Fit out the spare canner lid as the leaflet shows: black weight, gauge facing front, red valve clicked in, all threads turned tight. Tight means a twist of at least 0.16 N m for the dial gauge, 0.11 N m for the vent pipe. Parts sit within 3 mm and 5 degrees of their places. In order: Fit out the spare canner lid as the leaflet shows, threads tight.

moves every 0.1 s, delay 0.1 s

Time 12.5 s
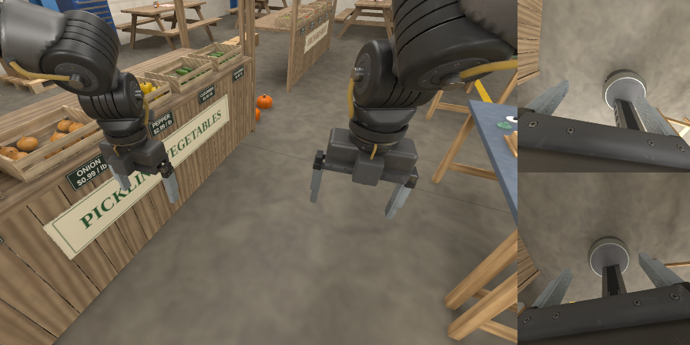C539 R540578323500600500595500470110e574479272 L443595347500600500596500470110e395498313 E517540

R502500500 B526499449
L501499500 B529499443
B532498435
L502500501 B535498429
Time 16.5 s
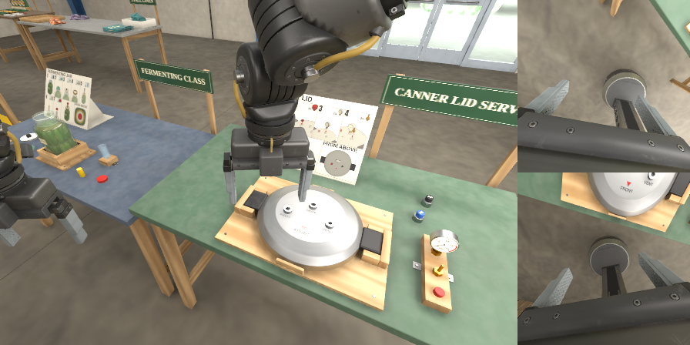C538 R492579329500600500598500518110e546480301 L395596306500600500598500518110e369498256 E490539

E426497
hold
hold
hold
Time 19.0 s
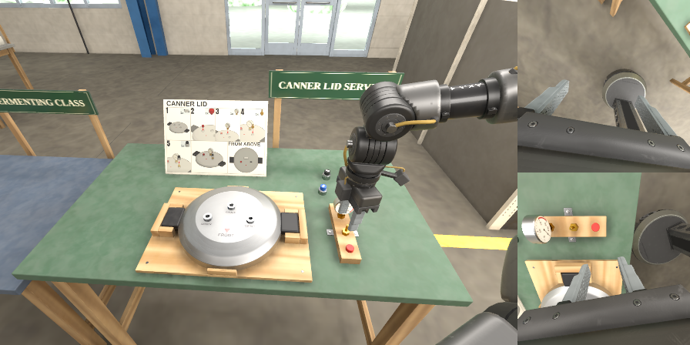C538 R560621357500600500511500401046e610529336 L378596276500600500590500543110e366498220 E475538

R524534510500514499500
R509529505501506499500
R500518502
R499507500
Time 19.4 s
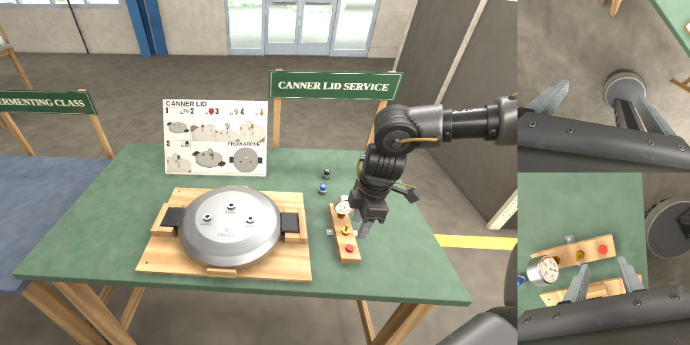C538 R568634360500600499493499400046e617538334 L378596276500600500590500543110e366498220 E475538

hold
hold
R500500500
R499506501e501508501
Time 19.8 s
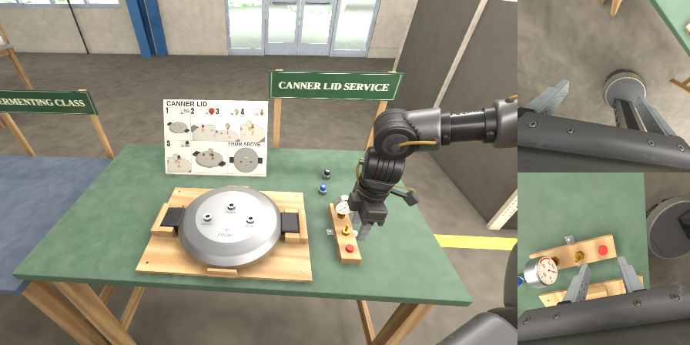C537 R569634360500600500493500400046e616539334 L378596276500600500590500543110e366498220 E475538

R498515501e500515503
R499527501e498522505
R500537501e496526506
R500539501500500500492e498527505
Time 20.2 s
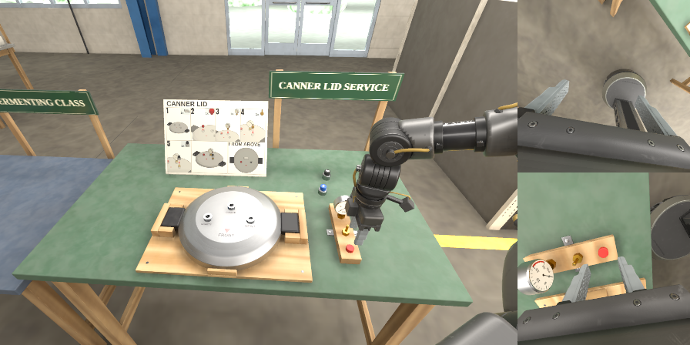C537 R568643361500600500493500400046e616546336 L378596276500600500590500543110e366498221 E475538

R500534500e497524504
R500526500e499518503
R500519499
R500512500
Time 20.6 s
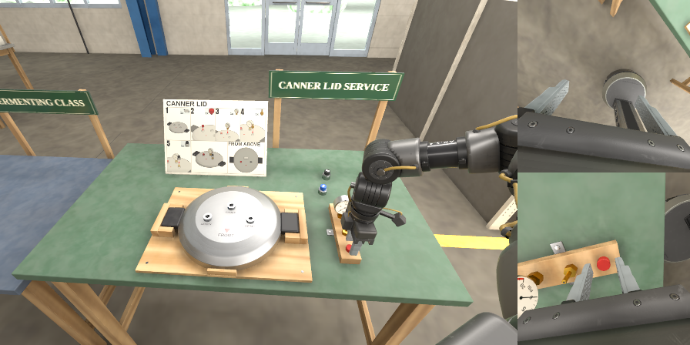C538 R568655361501600500493500400038e614554337 L378596276500600500590500543110e366498220 E475538

R500506500
R500502500
hold
R500500500500500500462
hold
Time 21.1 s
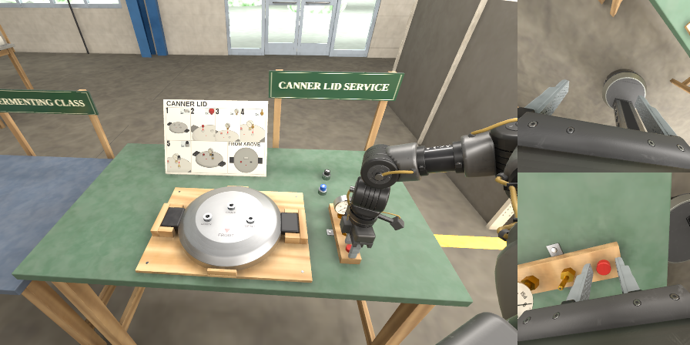C538 R568656361500600500493500400038e614555337 L378596276500600500590500543110e366498220 E475538

hold
hold
hold
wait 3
R500491500
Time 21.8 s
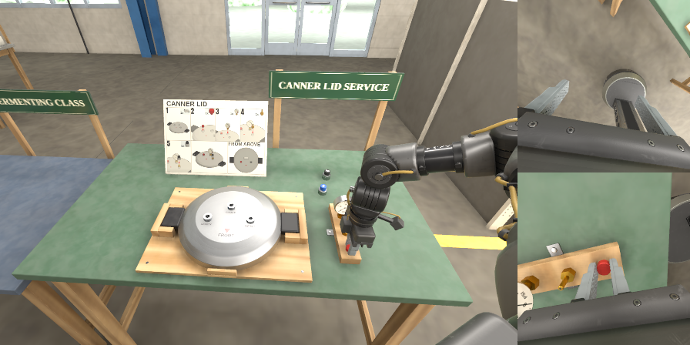C538 R568656361500600500493500400021e614555338 L378596276500600500590500543110e366498220 E475538

R500481500
R499470500
R496463500
R482456503
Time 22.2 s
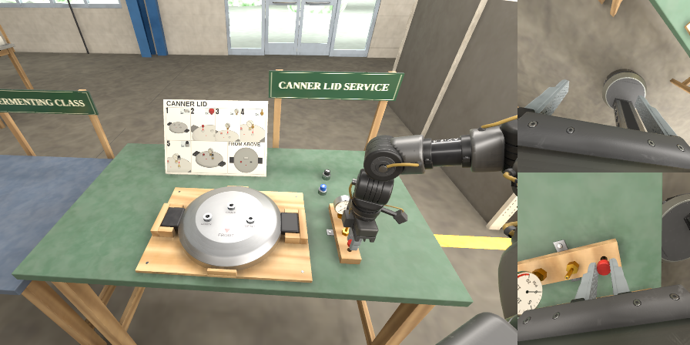C538 R568647361500600500493500400021e616551336 L378596276500600500590500543110e366498220 E475538

R465454507500500500500
R447462511e460472524
R436472513e444470529
R430484514e433477530
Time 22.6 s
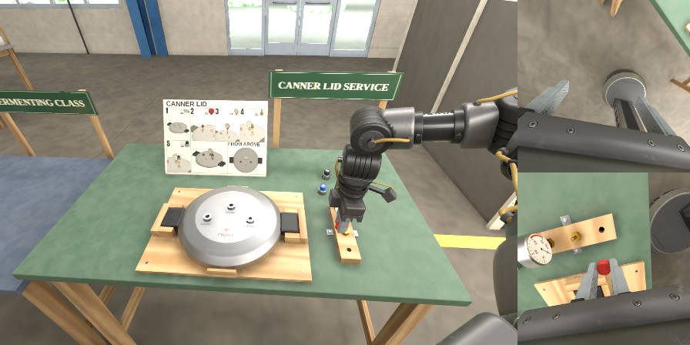C537 R554633364500600500493500400021e609544340 L378595276500600500590500543110e366498221 E475538

R428493514e433487526
R428499514
R428500515
R428500514
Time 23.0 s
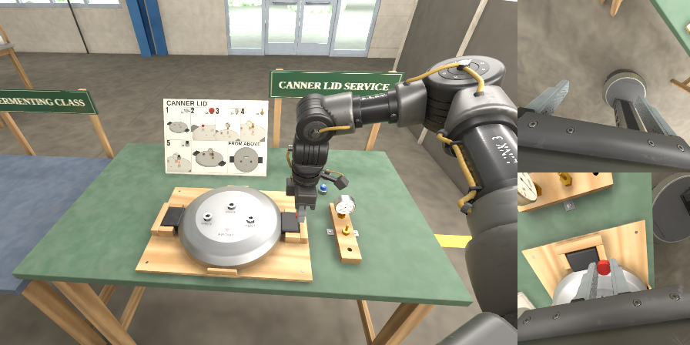C538 R527630369501600500493500400021e583538351 L378595276500600500590500543110e366498220 E475538

R428500514
R427500514
R427500515
R428500515
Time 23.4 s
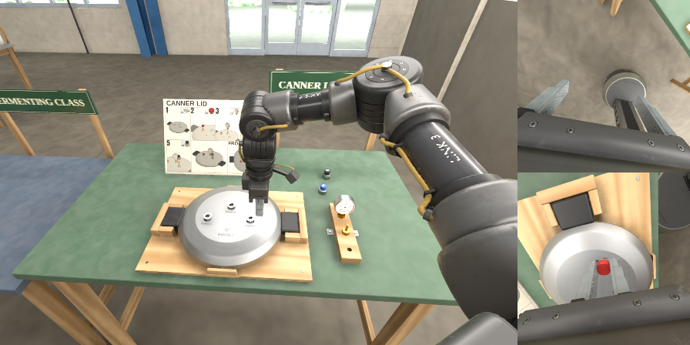C538 R499630374501600499493499400021e556539354 L378595276500600500590500543110e366498220 E475538

R431500514
R438501512
R447502511
R458503509
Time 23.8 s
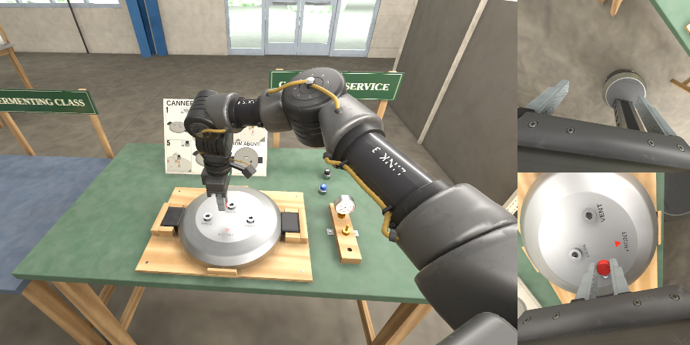C538 R474630379500600499493499400021e526542348 L378595276500600500590500543110e366498220 E475538

R470504508
R484503505
hold
R500500501
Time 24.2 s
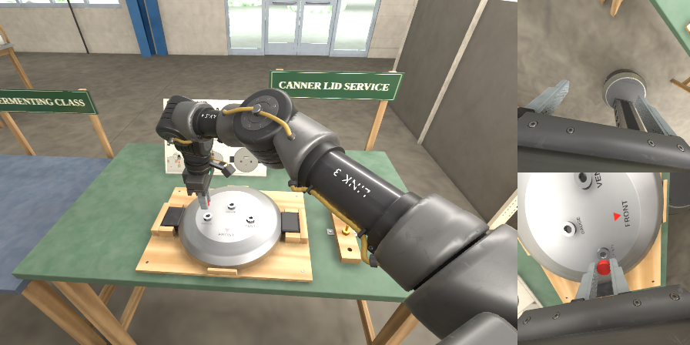C537 R463631381500600500493500400021e508547340 L378595276500600500590500543110e367498220 E475538

hold
hold
R500508500
R500516499
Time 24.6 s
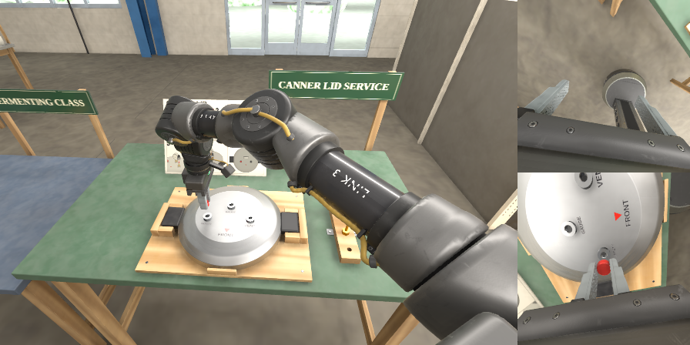C538 R463631381500600500493500400021e507548340 L378595276500600500590500543110e366498220 E475538

R501522499
R501520500
R501515501
R500511500
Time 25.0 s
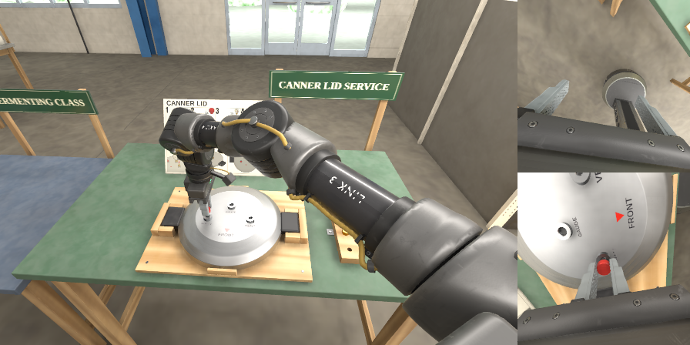C538 R463639381500600500493500400021e507552339 L378595276500600500590500543110e366498220 E475538

R500507500
R500506500
R500504500
hold
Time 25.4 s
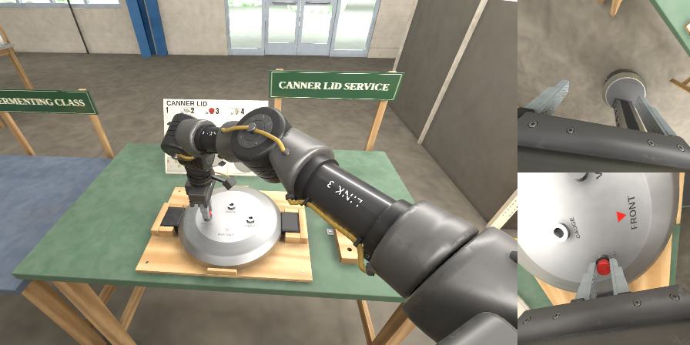C537 R463642381500600500493500400021e506555339 L378595276500600500590500543110e366498220 E475538

hold
hold
R500503500
R500506500
R500508500
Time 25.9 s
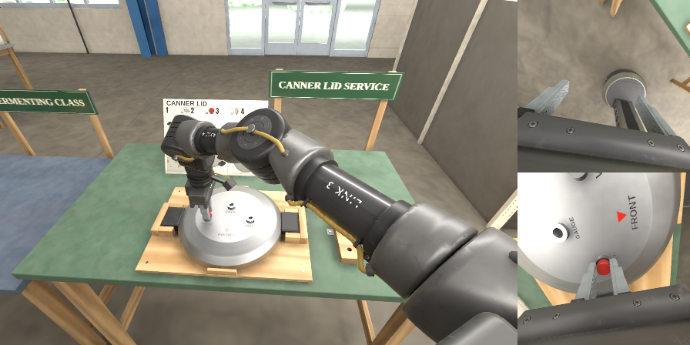C538 R463642381500600500493500400021e506555339 L378595276500600500590500543110e366498220 E475538

R500510500
R500511500
R500513500
hold
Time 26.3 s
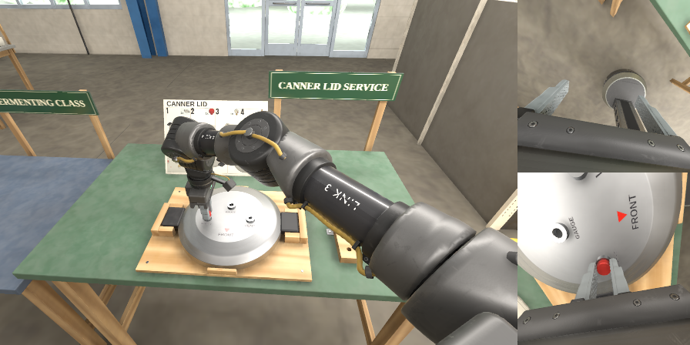C537 R463643382500600501493501400021e505556339 L378595276500600501590500543110e366498221 E475538

R500512500
R500507499
R500503499
R500500499
